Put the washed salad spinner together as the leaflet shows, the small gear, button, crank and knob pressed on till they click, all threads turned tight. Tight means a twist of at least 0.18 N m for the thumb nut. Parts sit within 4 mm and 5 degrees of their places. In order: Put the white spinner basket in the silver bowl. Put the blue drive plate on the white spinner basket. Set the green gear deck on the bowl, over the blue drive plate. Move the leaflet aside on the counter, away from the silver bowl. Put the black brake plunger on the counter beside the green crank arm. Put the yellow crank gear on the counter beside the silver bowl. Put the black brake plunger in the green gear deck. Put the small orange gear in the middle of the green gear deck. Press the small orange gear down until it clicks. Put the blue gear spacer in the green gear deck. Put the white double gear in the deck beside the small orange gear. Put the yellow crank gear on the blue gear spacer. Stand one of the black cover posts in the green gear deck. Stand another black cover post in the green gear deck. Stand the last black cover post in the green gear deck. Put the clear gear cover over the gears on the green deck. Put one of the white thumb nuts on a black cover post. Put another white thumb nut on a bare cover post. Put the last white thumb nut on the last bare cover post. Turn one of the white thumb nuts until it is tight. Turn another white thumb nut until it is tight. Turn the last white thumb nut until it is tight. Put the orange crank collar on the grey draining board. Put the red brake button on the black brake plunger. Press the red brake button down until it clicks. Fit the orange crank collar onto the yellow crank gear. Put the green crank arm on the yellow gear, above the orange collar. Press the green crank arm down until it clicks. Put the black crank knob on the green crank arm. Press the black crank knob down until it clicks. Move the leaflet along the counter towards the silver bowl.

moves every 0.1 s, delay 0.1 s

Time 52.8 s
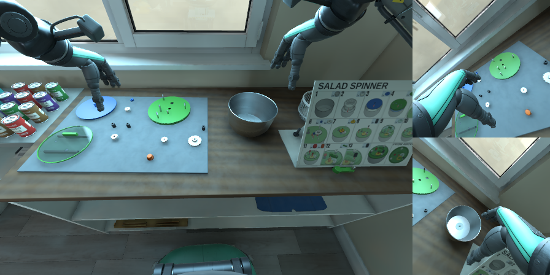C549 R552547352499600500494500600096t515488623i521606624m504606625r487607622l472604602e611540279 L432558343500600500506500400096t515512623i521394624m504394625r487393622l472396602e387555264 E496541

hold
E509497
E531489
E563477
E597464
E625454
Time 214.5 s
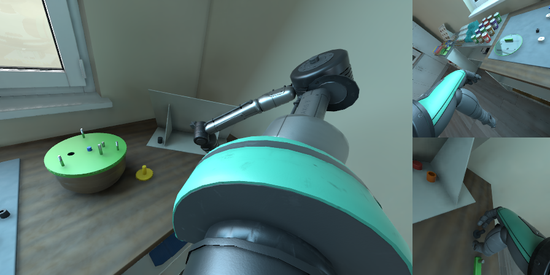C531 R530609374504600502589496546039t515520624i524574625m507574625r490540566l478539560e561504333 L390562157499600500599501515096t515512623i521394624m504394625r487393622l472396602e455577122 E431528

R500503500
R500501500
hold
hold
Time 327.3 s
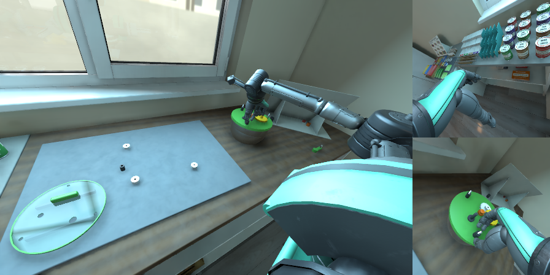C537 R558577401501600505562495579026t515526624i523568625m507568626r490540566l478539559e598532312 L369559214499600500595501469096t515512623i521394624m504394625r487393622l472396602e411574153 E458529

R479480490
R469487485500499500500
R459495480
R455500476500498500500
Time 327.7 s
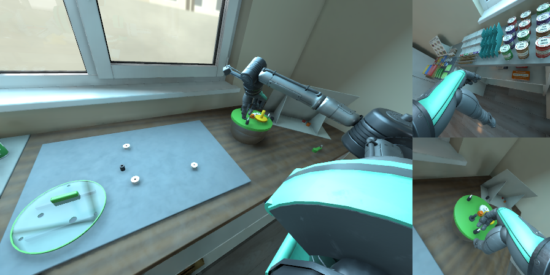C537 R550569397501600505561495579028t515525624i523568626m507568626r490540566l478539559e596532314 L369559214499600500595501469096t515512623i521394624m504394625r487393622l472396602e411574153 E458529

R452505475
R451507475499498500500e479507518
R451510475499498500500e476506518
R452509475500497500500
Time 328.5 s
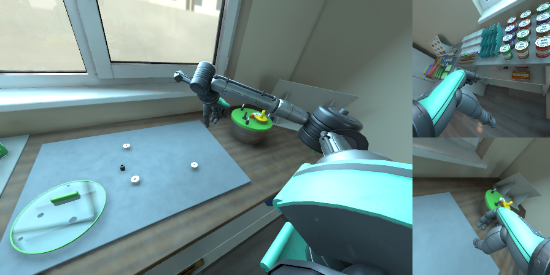C537 R511574376502600505556495583028t515525624i523568626m507568626r490540566l478539559e577539328 L369559214499600500595501469096t515512623i521394624m504394625r487393622l472396602e411574153 E458529

R452511475500497500500e462499513
R452510475499497500500e461492512
R452510475499497500500e458490510
R452511475e457493508
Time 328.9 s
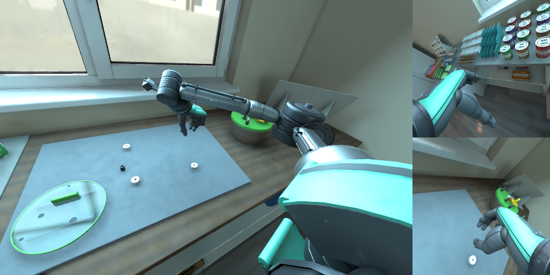C537 R491579366502600505553495585028t515525624i523568626m507568626r490540566l478539559e561540333 L369559214499600500595501469096t515512623i521394624m504394625r487393622l472396602e411574153 E458529

R452510476500498501500e456493505
R452511476500497500500e455496502
R452510475500497500500e453491498
R452510475499498500500e452485495
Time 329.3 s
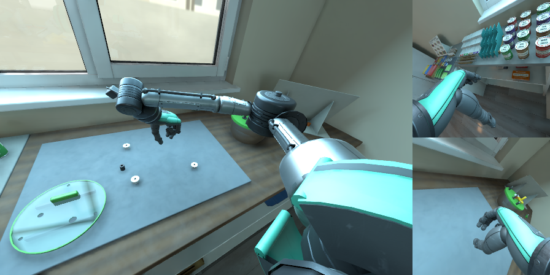C537 R471583355502600504550495586028t515525624i523568626m507568626r490540566l478539559e543537336 L369559214499600500595501469096t515512623i521394624m504394625r487393622l472396602e411574153 E458529

R453510476499498501500e452480491
R456511477500498501500e454480488
R462509480e460482486
R469510484500499500500e466490486
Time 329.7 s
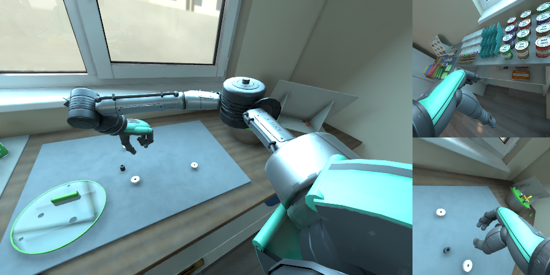C537 R451588345502600504548496588028t515525624i523568626m507568626r490540566l478539559e522530332 L369559214499600500595501469096t515512623i521394624m504394625r487393622l472396602e411574153 E458529

R478510489e475498489
R486510493
R493507497
R498502499
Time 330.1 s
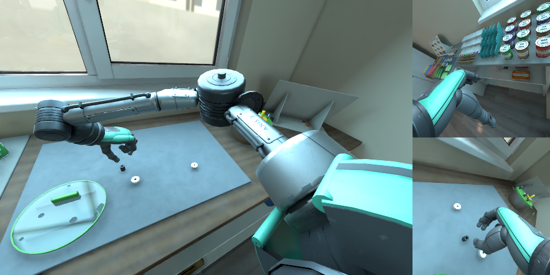C537 R441593340503600504547495588028t515525624i523568626m507568626r490540566l478539559e511528328 L369560214499600500595501469096t515512623i521394624m504394625r487393622l472396602e411574153 E458529

hold
hold
R499506500
R497514500
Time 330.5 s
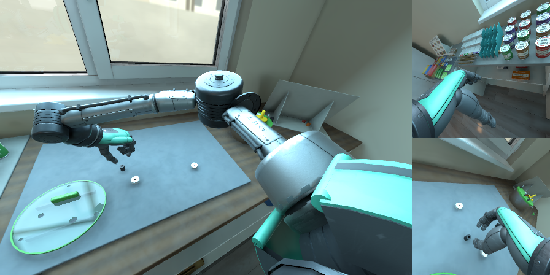C537 R441593340502600504547496588028t515525624i523568626m507568626r490540566l478539559e511529327 L369560214499600500595501469096t515512623i521394624m504394625r487393622l472396602e411574153 E458529

R496522500
R496525500
R498524500
R499520500
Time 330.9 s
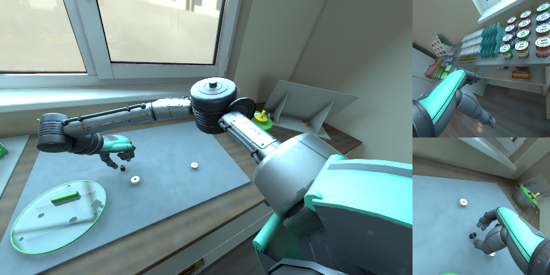C537 R439601340502600504547496588028t515525624i523568626m507568626r490540566l478539559e508533326 L369560214499600500595501469096t515512623i521394624m504394625r487393622l472396602e411574153 E458529

R500513500
R501508499
hold
R500502500
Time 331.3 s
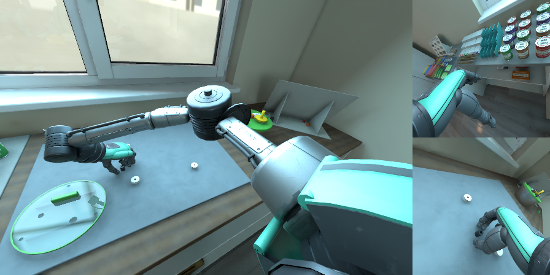C537 R439607340502600504547496588028t515526624i523568626m507568626r490540566l478539559e507537326 L369560214499600500595501469096t515512623i521394624m504394625r487393622l472396602e411574153 E458529

hold
hold
R501499500
R501497501t501502501i500497500m500496500
R501497501t500505500i500495500m500494500
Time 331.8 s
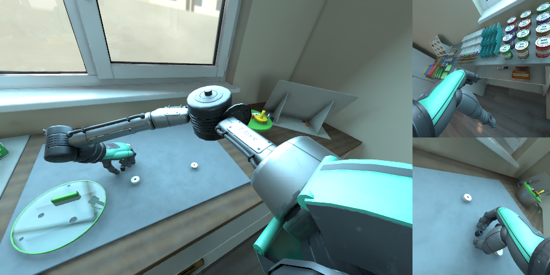C537 R439607340502600504547496588027t515526624i523568626m507568626r490540566l478539559e508537326 L369560214499600500595501469096t515512623i521394624m504394625r487393622l472396602e411574153 E458529

Ri500495500
Rt500506500i500494500m500494500
Ri500494500m500494500
R500499500t500504500i500494500m500494500
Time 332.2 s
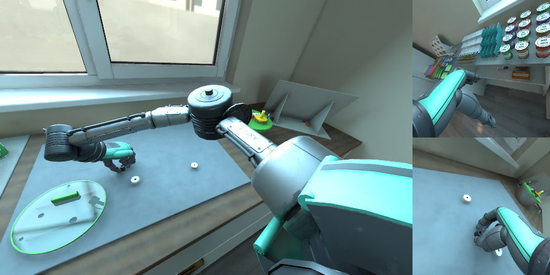C537 R439607340502600504547496588015t515532625i523562626m507561626r490540566l478539559e508536326 L369560214499600500595501469096t515512623i521394624m504394625r487393622l472396602e411574153 E458529

Rt500505500i500494500m500494500
Rt500506500i500494500m500494500
Rt500502499i500498499m500498499
Rt501508497i499497498m499496497r500500499
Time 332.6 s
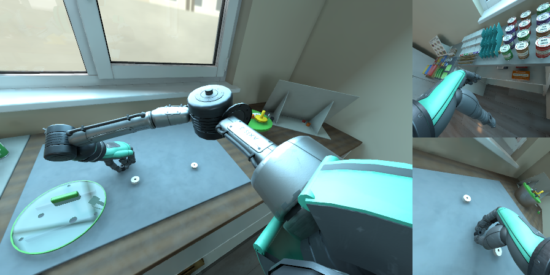C537 R439606340502600504547496588007t515534626i524556626m507556627r490540566l478539559e508536326 L369560214499600500595501469096t515512623i521394624m504394625r487393622l472396602e411574153 E458529

Rt501513495i499495497m499494496r500500497l501500497
Rt502516494i499494497m499493496
Ri499493497m500494497r500500497
R500497500i498492497r500500497l501501498
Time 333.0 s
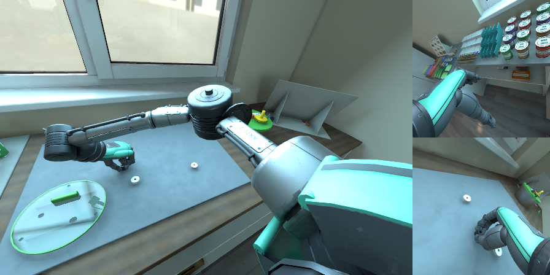C537 R439606340502600504547496588005t516536624i524557625m506555625r490540563l479539557e508536326 L369560214499600500595501469096t515512623i521394624m504394625r487393622l472396602e411574153 E458529

R500493500t501513496l501501498
R500488500r500500497l500500498e502492501
R500485499t500513496r500500497l500500498e500489500
R500483499
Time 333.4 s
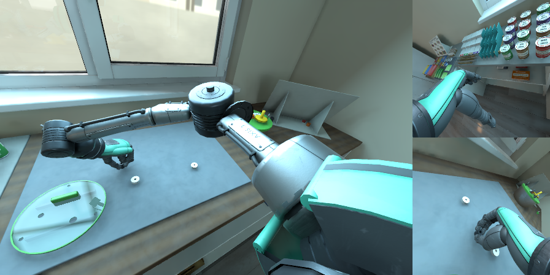C537 R439603340502600504547496588005t516536624i524557625m506555625r490540560l479540554e508535326 L369559214499600500595501469096t515512623i521394624m504394625r487393622l472396602e411574153 E458529

R500483500r500501497l500501498
R501490500
hold
Rr499501499l500501499
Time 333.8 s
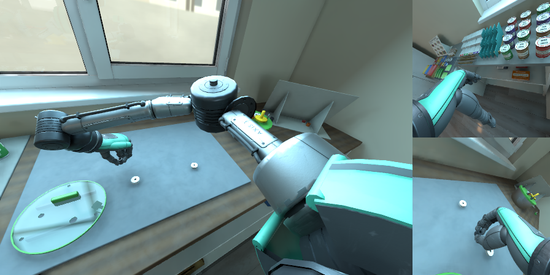C537 R439598340502600504547496588005t515536624i524556625m506555625r491541557l479541552e509532327 L369560214499600500595501469096t515512623i521394624m504394625r487393622l472396602e411574153 E458529

hold
R501498501
R505494502r500501499
R510488505
R519485510500499500500
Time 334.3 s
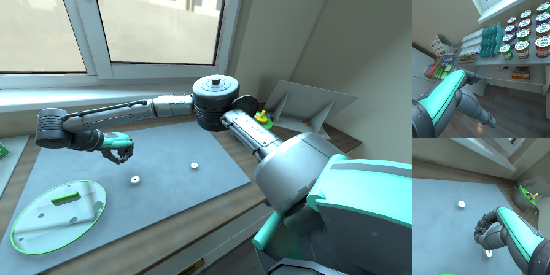C537 R440596340502600504547496588005t515536624i524556625m506555625r490542556l478542551e510531327 L369560214499600500595501469096t515512623i521394624m504394625r487393622l472396602e412574153 E458529

R528484514500498500500
R537484519500497500500
R543485521499497500500e547488513
R546485523499497500500e550487510
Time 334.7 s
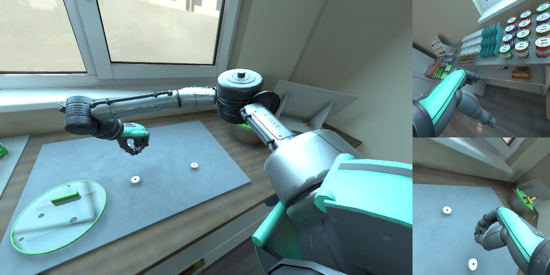C537 R453590347502600504544495590005t515536624i524556625m506555625r490542556l478542551e522528332 L369560214499600500595501469096t515512623i521394624m504394625r487393622l472396602e411574153 E458529

R547485524500496500500
R548485524500496499500
R548485524500495499500
R548485524500495499500
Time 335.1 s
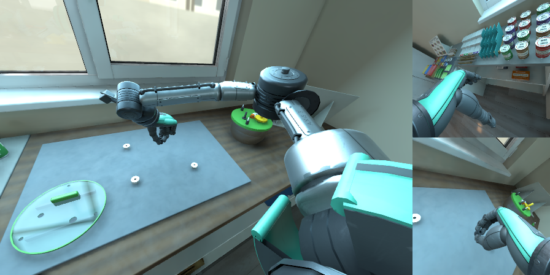C537 R472583357501600504539496592005t515536624i524556625m506555625r490542556l478542551e544524335 L369559214500600500595501469096t515512623i521394624m504394625r487393622l472396602e411574153 E458529

R548485524500495500500e553500491
R547485524499495500500e553501487
R548485524500495499500
R548485524500495499500
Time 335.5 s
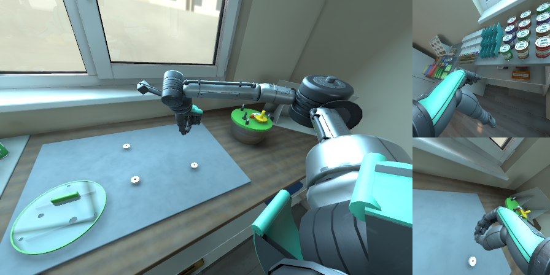C537 R492578367501600504532496595005t515536624i524556625m506555625r490542556l478542551e566524331 L369560214499600500595501469096t515512623i521394624m504394625r487393622l472396602e411575153 E458529

R547485525500494500500
R547485525500494500500
R548485524500495500500
R548485524500495500500
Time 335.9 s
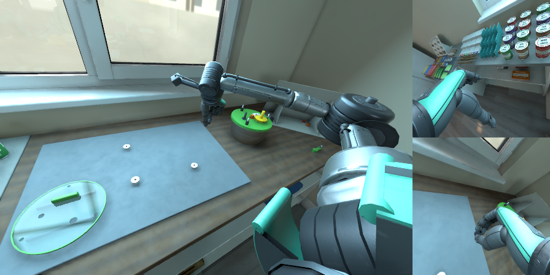C537 R511571378501600504524496597005t515536624i524556625m506555625r490542556l478542551e584529323 L369560214500600500595501469096t515512623i521394624m504394625r487393622l472396602e411575153 E458529

R548486524500494500500
R547486524500494499500
R547485524501494499500
R548485525501494500500e514512483
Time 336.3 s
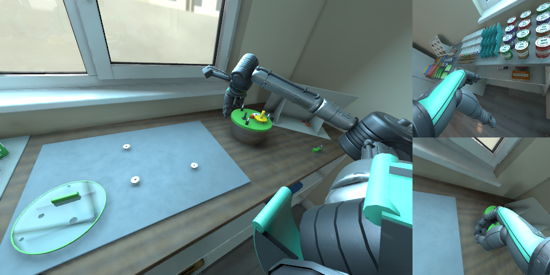C537 R531565388501600504516496599005t515536624i524556625m506555625r490542556l478542551e596534314 L369560214499600500595501469096t515512623i521394624m504394625r487393622l472396602e411575153 E458529

R548485525500495500500e511511486
R548486525500495500500t501514495m500495498r500501500e507509491
R548486525500495500500e505505493
R548489524501495500500
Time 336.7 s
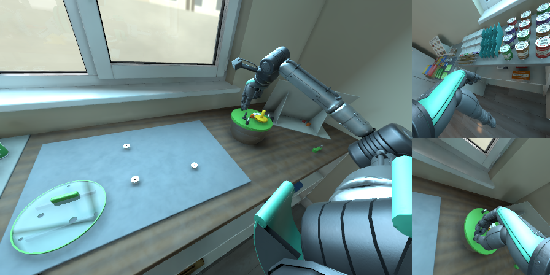C537 R551559399501600504508496600005t515536624i524556625m507555625r490543556l478542551e601538309 L369559214499600500595501469096t515512623i521394624m504394625r487393622l472396602e411574153 E458529

R548490525501495500500
R549495525500496499500
R548498525500496499500
R545505523501497500500
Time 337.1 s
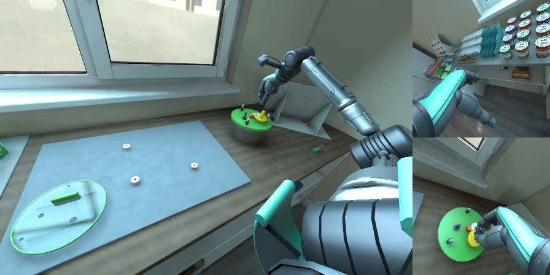C537 R571556409501600504501496600005t515536624i524557625m507555625r490543556l478542551e601538308 L369560214499600500595501469096t515512623i521394624m504394625r487393622l472396602e411574153 E458529

R540511521501497500500
R530518516
R520523510501499499500
R510522505501499499500
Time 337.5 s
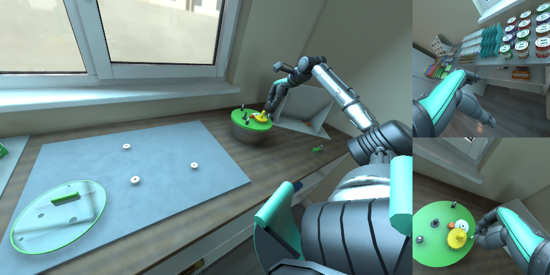C537 R586561417501600504497496600005t515536624i524557625m507555625r490543556l478542551e600537310 L369560214499600500595501469096t515512623i521394624m504394625r487393622l472396602e411574153 E458529

R504517502
R501509500
hold
hold
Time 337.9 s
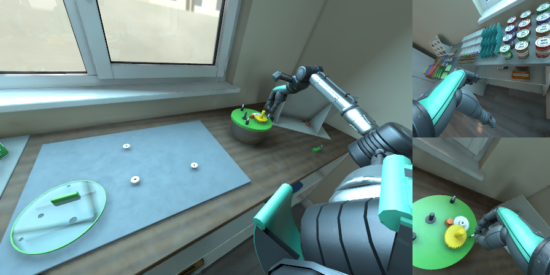C537 R588567418501600505497495600005t515536624i524557625m507555625r490543556l478542551e600537309 L369560214499600500595501469096t515512623i521394624m504394625r487393622l472396602e411574153 E458529

hold
R500502500
R501504500500500501500
R501505499
R501505499
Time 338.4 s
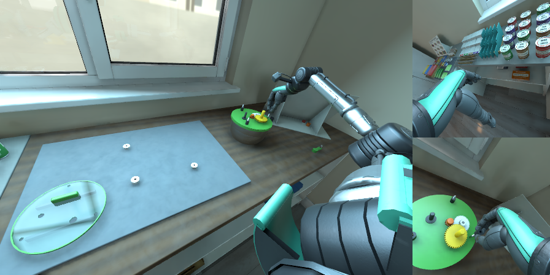C537 R588568418501600505497495600005t515536624i524557625m507555625r490543556l478542551e601538309 L369560214499600500595501469096t515512623i521394624m504394625r487393622l472396602e411574153 E458529

R500504500
R501503501
R501503501
R501503500
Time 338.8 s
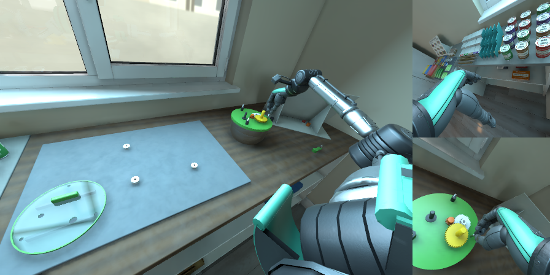C537 R589570418500600505497495600005t515536624i524557625m507555625r490543556l478542551e601538309 L369560214499600500595501469096t515512623i521394624m504394625r487393622l472396602e411574153 E458529

R500503500e499503500
R499503500e500503499
R499502500e500502499
Re499503500
